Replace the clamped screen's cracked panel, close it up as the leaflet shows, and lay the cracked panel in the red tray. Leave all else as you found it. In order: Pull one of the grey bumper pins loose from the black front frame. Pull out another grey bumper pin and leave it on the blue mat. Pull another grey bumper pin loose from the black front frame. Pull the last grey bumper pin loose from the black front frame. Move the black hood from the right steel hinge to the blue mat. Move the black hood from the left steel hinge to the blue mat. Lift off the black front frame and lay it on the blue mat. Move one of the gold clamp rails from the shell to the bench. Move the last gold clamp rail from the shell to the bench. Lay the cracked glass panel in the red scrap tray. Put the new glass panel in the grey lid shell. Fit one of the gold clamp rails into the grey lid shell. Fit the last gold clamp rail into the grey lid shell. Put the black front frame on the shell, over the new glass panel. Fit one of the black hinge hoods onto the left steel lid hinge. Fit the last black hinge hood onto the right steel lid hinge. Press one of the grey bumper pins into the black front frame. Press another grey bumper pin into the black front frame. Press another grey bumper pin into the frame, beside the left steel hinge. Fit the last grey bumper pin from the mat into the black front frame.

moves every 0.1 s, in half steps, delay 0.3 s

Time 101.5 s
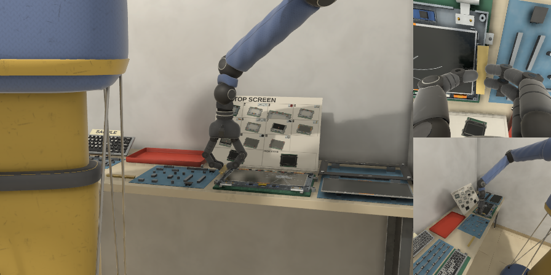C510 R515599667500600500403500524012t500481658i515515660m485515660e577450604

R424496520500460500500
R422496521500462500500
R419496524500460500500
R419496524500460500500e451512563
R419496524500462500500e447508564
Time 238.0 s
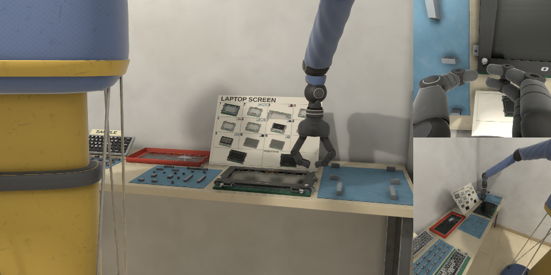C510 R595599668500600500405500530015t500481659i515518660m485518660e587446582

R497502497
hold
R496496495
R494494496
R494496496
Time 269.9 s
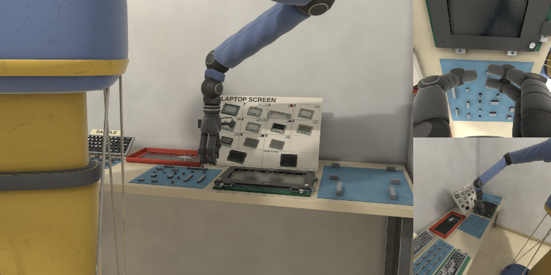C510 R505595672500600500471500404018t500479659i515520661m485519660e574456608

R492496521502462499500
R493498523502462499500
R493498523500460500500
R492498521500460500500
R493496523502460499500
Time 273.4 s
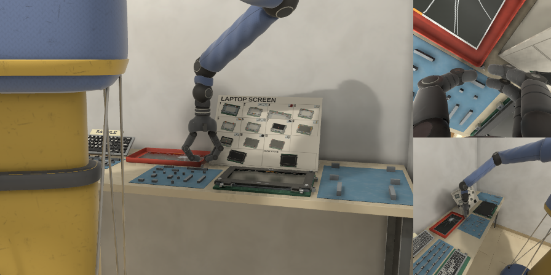C510 R498603707500600500598500520018t500479659i515520661m485519660e554456636

R502524495499506507500
R499522498
R497516499
R497508499
R498502496
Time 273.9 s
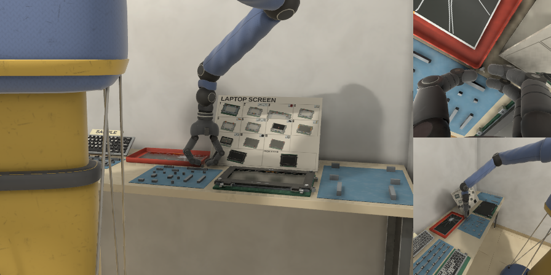C510 R498607707496600499599504516018t500479659i515520661m485519660e554458635

R498502496
hold
hold
Rt500504500i500495499m500497501
Ri500495500m500496501
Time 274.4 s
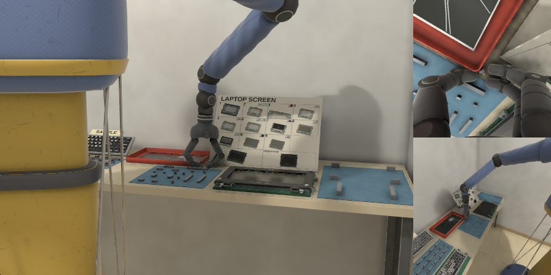C510 R498609707496600499599504516017t500479659i515519660m485518659e554459636

Rt500504500i500495500
Rt500504500i500495500m500496501
Ri500495500m500496501
Rt500504500i500495500m500496501
Rt500504500i500495500m500496501
Rt500499500i500500499m500496501
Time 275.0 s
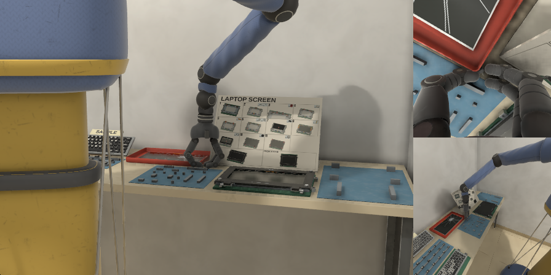C510 R499609707496600499599504516009t500484659i515514660m485516659e554459636

Ri500500499m500495500
Rm500495500
Rm500495500
hold
Rt500502499i500499499m500499500
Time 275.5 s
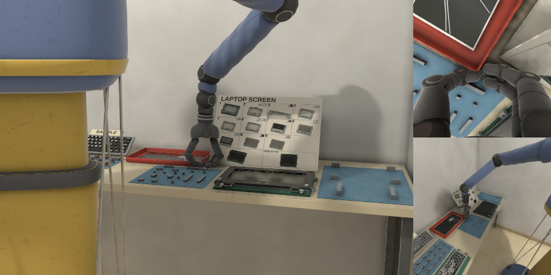C510 R499609707496600499599504516005t500485659i515511660m485512660e554459636

Rt500503499i500498499
hold
hold
hold
R497498497
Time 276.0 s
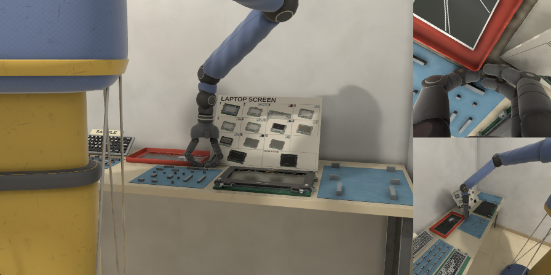C510 R499609707496600499599504516003t500485659i515511660m485511659e554459636

R497494497
R497492497
R497490499
R497488499
R497488499i500497499
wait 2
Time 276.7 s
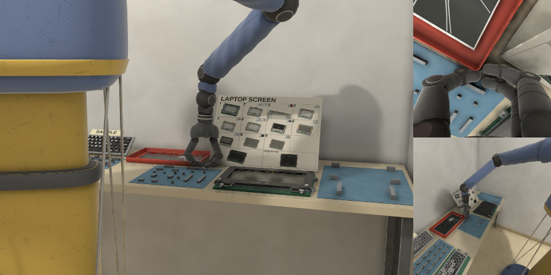C510 R498608707496600499599504516002t500486659i515511660m485510660e554459635

hold
R509496496
R521494493
R536496488499506498500
R543496488501512497500
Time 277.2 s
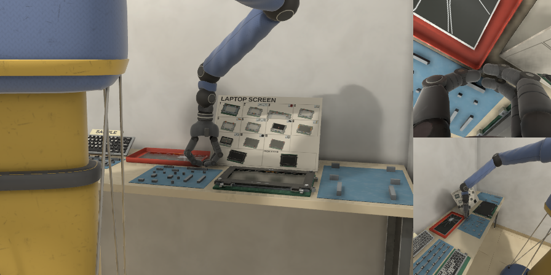C510 R498607707496600499599504516002t500486659i515511660m485510660e554459635

R549498487500516496500
R552500488500518496500e513494485
R542500491500516496500
R527498492500510496500
R513502494
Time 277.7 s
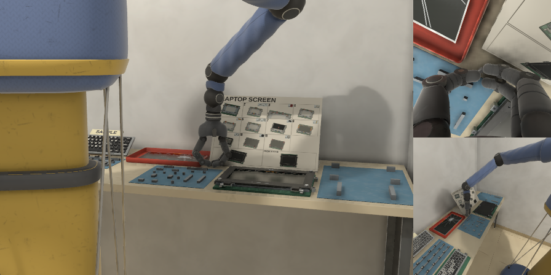C510 R508607705497600500600503509002t500486659i515511660m485510660e558458631

R503504497501502497500
R499504498
R498502496
R498500496
hold
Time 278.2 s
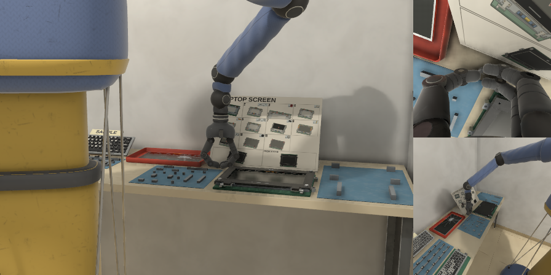C510 R515608704500600500600500501002t500486659i515511660m485510660e560457629

hold
Rt500501500i500499500
Rt500500501i500499500
Rt500498500i500502500m500502500
Rt500497500i500503500m500503500
Rt500496500i500505500m500505500
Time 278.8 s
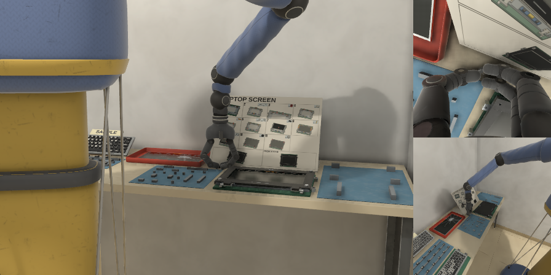C510 R515609703501600500600499501002t500486659i515511660m485510660e560457629

Rt500494500i500508500m500508500
Rt500496500m500509501
Ri500504500m500508501
hold
Rm500500501
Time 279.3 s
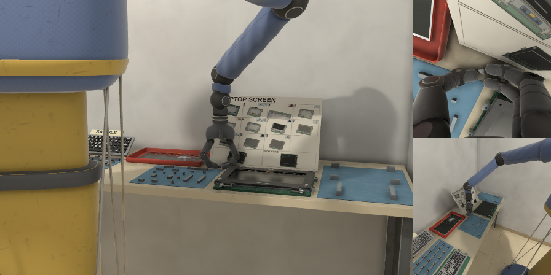C510 R515609703501600500600499501014t500480659i515517660m485516659e560457629

R499494498m500498500
R499490498
R497482499
R497476499
R497472499
R498470496
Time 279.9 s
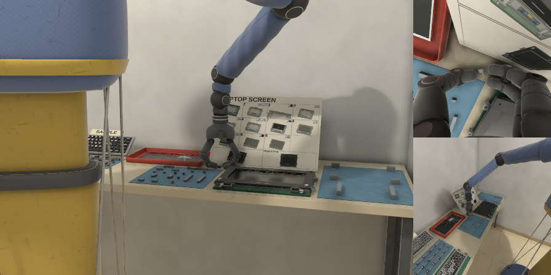C510 R515609703501600500600499501019t500479659i515520660m485520660e560457629

R499474498500522500500
R499486498498562501500
R497496499498592501500
R499498498500602500500
R499496498500604500500e502518490
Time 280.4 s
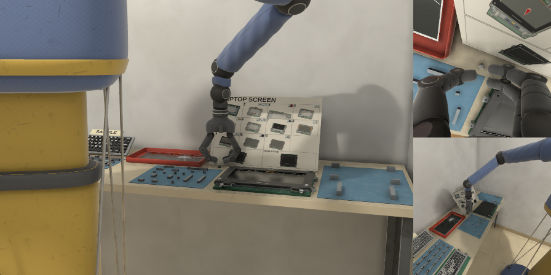C510 R515603703501600500600500495019t500479659i515520660m485520660e562454627

R498496496500602500500
R497496499500602500500
R498498496500602500500
R497496499500602500500e499516494
R499498498500602500500
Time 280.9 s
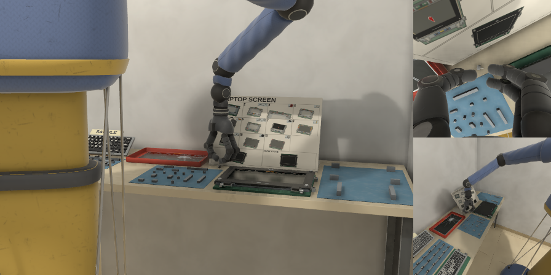C510 R515602703500600500559500419019t500479659i515520660m485520660e563459625

R497496499500602500500
R498498496500604500500
R497496499500604500500
R498498496500602500500e498514496
R497496497500602500500
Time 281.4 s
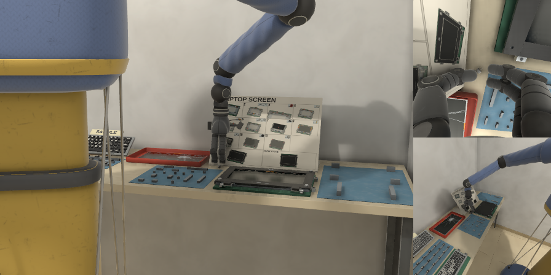C510 R515602704500600500480500402019t500479659i515520660m485520660e563463622

R497496499500604500500
R497498499500602500500
R498500510500574500500
R497504523500534500500
R495504524
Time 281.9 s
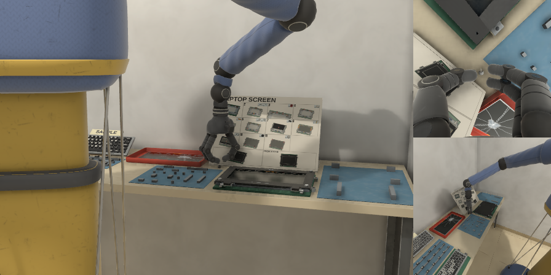C510 R515602703500600500409500458019t500479659i515520660m485520660e564467620

hold
hold
hold
hold
R497506499
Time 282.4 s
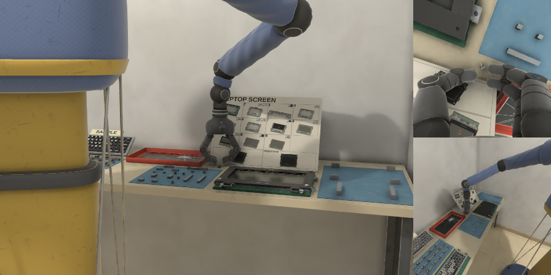C510 R514604707500600500400500500019t500479659i515520660m485520660e561471622

R497516499
R497520497
R498518496
R499512498
R499504498
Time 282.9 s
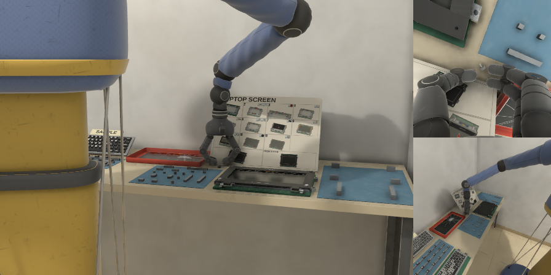C510 R514605708500600500400500499019t500479659i515520660m485520660e561471622

R497500499
R497502499
hold
R499500498
hold
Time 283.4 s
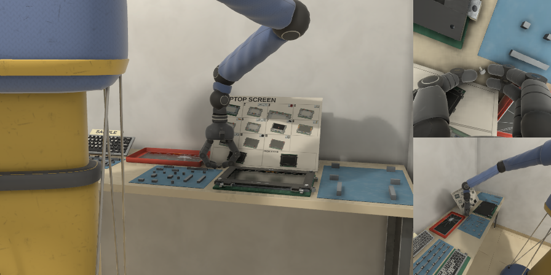C510 R514609707500600500400500499019t500479659i515520660m485520660e560473622

hold
Rt500504500i500495500m500495500
hold
Rt500504500i500495500m500495500
Rt500503500i500495500m500495500
Rt500503500i500496500m500495500
Rt500503500i500496500m500495500
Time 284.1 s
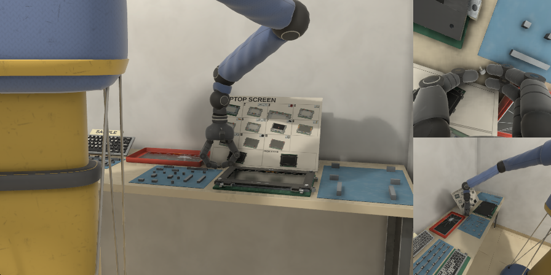C510 R514609708500600500400500499012t500482658i515516660m485516660e560473623

Rt500504500i500496500m500495500
Rt500499500i500500501m500501500
Rt500500499i500499499m500501499
hold
Rt500502500i500498500m500498500
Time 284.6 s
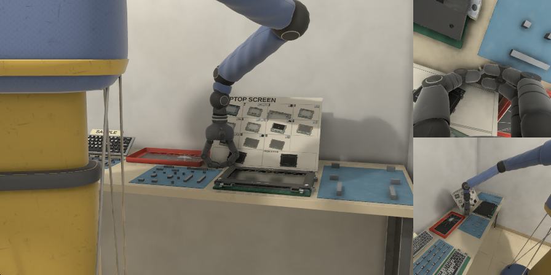C510 R514609708500600500400500499003t500485658i515512660m485510660e560473623

Rt500502500i500498500
R498496496
R498496496
R499492498
R499490498
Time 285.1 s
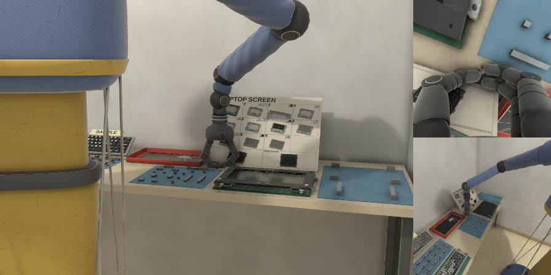C510 R514609708500600500400500499002t500486658i515511660m485509659e560473623

R497486499
R497484499
R499482498
R498480496e502488504
R498478496
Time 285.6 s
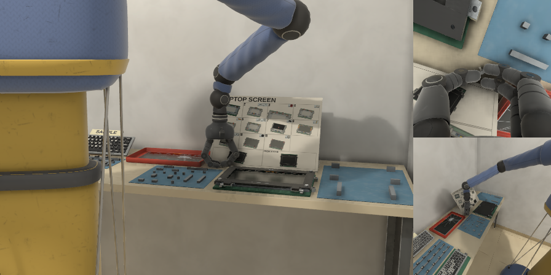C510 R514608707500600500400500499002t500486658i515512660m485508659e560473622

R497476499
R497482499
hold
hold
hold
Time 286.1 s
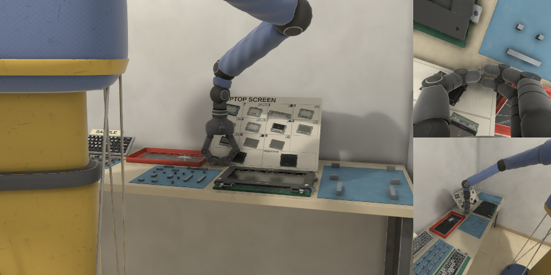C510 R514604707500600500400500499002t500486658i515512660m485508659e561470622

R498486496
R498474496
R500466496500498500500
R501466493500492500500i500497499
R503474488500482500500
R505480482500474500500
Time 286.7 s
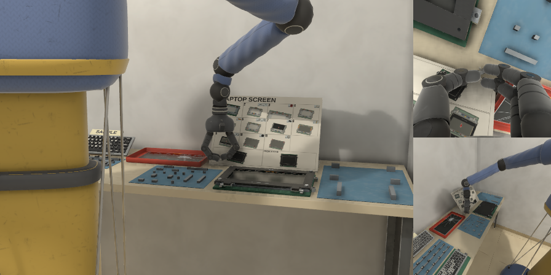C510 R514601707500600500400500499002t500486658i515512660m485508659e562469622

R508484479498468501500
R509484476498464501500
R510484474500462500500
R511486471500462500500
R513490470500464500500
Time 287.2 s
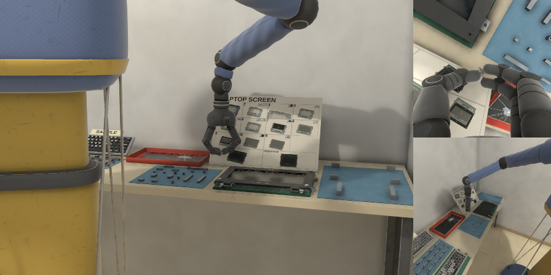C510 R515595705500600501401500485002t500486658i515511660m485508659e565465619

R511494471501466502500
R510498474504474509500
R510500478509484520500
R511502484513492529500
R511502484515498535500
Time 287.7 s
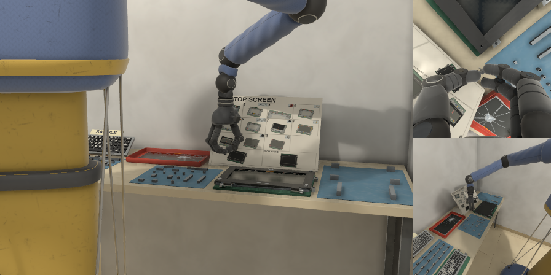C510 R519593698499600500413499450002t500486658i515511660m485508659e570461613

R507502486516500537500
R508500488516500537500
R506502489517502538500
R508504488517502538500
R510506487517502538500
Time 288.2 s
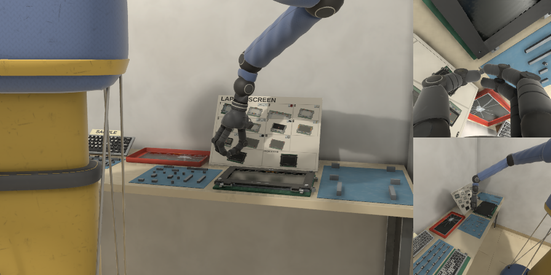C510 R521594694476597509419485443002t500486658i515511660m485508659e579458598

R508506488516500537500
R509504490514500533500
R505502491514502527500
R503502492511502519500
R499500494506500513500e498508501
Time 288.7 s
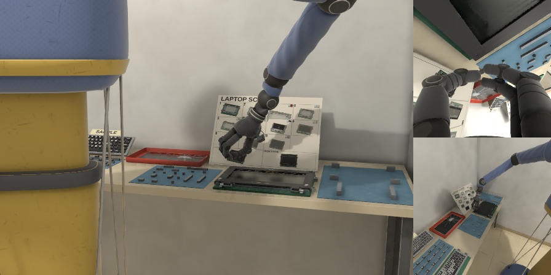C510 R522595692447582521427468440002t500486658i515511660m485508659e583457586

R499498498503500507500
Ri500497498
R498498496
hold
hold
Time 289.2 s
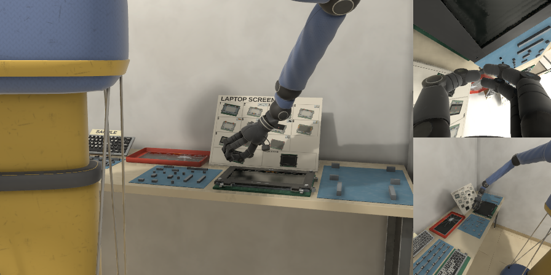C510 R523596691435571527432461437002t500486658i515511660m485508659e584458584

R497504497
R496510495
R496514495
R497512497
R497508499
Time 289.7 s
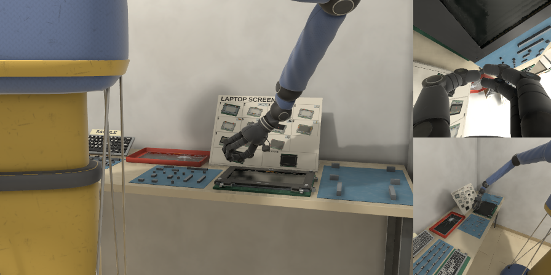C510 R523597690435571527432461437001t500486658i515511660m485508659e584458583

R499502498
R499500498
R499500498
R499500498
hold
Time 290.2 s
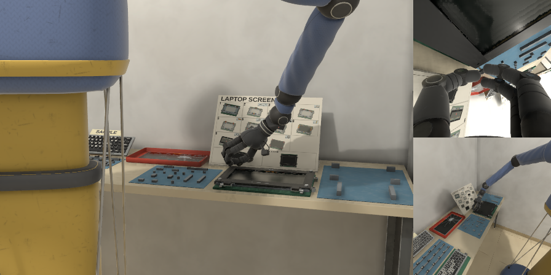C510 R522600690435571527432461437001t500486658i515511660m485508659e583460584

hold
hold
R497498497
R498500496
R498502496
R499502498
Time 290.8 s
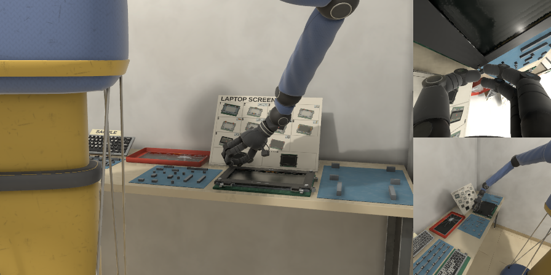C510 R522601690435571527432461437001t500486658i515511660m485508659e583460585

hold
R499502498
hold
R498502496
hold
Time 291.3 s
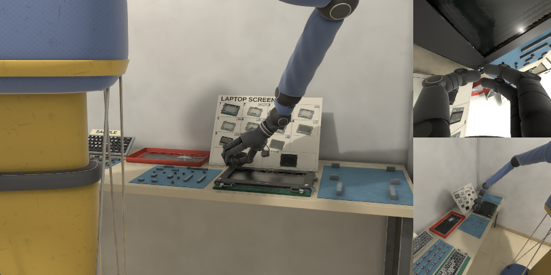C510 R522601690435571527432461437002t500486658i515511659m485508659e583461585

hold
R498498496
R498494496
hold
hold
R498496496
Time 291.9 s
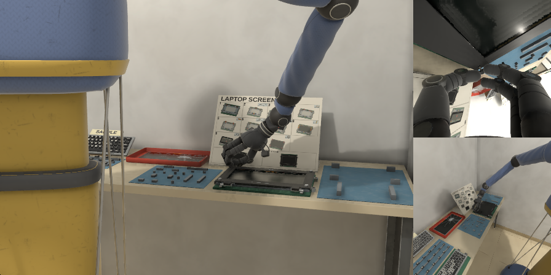C510 R522601690435571527432461438002t500486658i515511659m485508659e583461585

hold
hold
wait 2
R500498500
hold
hold
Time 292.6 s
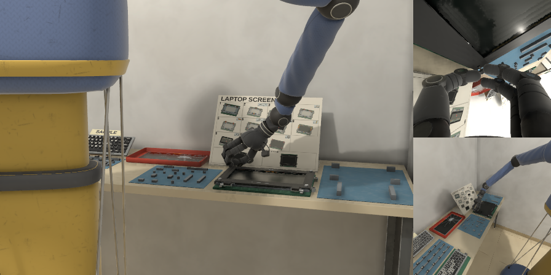C510 R523601690435571527432461437001t500486658i515511660m485508659e583460584

hold
Rt500501500i500499500
Rt500501500i500499500
Rt500498500i500502500m500502500
Rt500497500i500503500m500503500
Rt500496500i500504500m500505500
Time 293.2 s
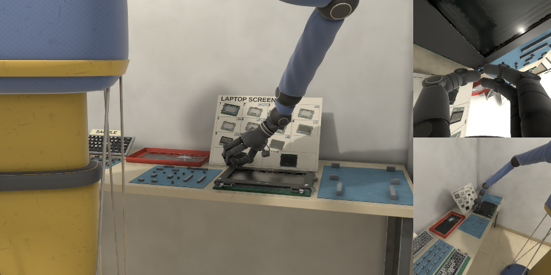C510 R523601690435571527432461437001t500486658i515511660m485508659e583460585

Rt500496500i500505500m500508500
hold
Rm500505501
hold
hold
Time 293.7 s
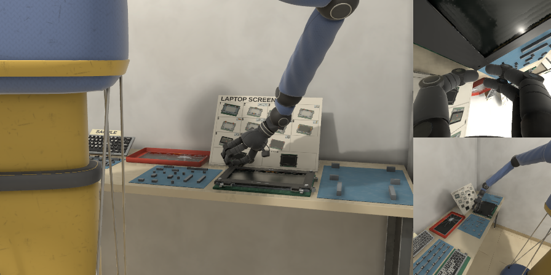C510 R523601690435571527432461437012t500481659i515516660m485515659e583460585

R497494499
R497490497
R499486498
R499482498
R499476498
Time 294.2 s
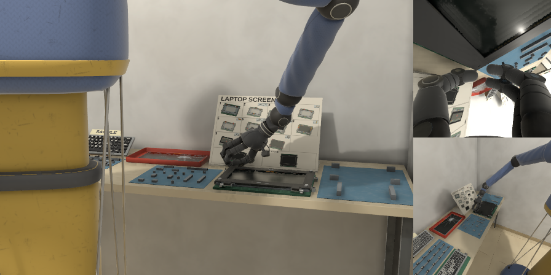C510 R523601690435571527432461437015t500480659i515517660m485518660e583460585

R497474497
R497478499500502500500
R497486499497504499500
R499494498493510494500
R501496497490516491500
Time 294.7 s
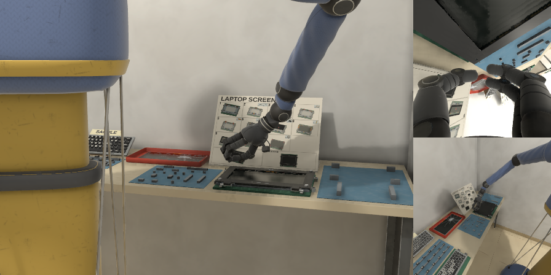C510 R523596690435571527432461438015t500480659i515517660m485518660e584458583

R501496497486522489500
R502494499483526486500
R500494500480528485500
R501494502479528483500
R500496500479528483500
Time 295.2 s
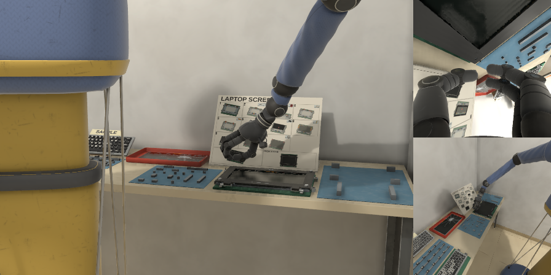C510 R523596690442576529424461448015t500480659i515517660m485518660e585455581

R500496500479528483500
R503496501479530483500
R501496502479530483500
R500496500479528483500
R500496500479528483500e483514540
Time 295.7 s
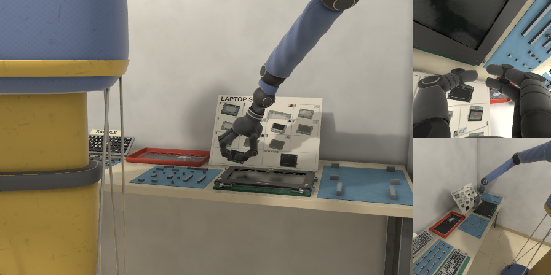C510 R525596690463589526408467480015t500480659i515517660m485518660e585454583

R500498500479528483500
R499498503479530483500
R498500501479530483500
R501500502479528483500
R500502500480524485500
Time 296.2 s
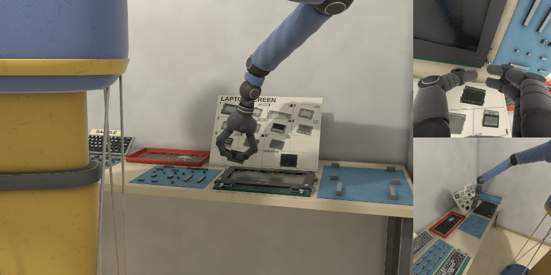C510 R526596691482597517403480510015t500480659i515517660m485518660e582457590

R498504501483522486500
R497504499486518489500
R497504497490512491500
R499500498493508494500
hold
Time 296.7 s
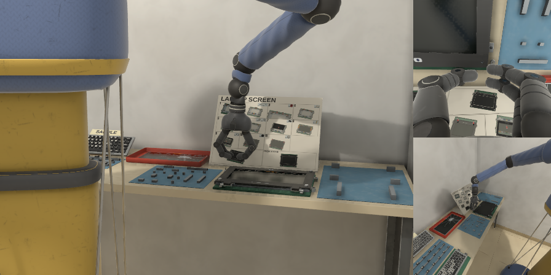C510 R527597691497600504406496534015t500480659i515517660m485518660e576462601

hold
hold
R497498499500496500500t500493500i500508500m500508500
R497498499499492498500
R496498500501486497500m500506500
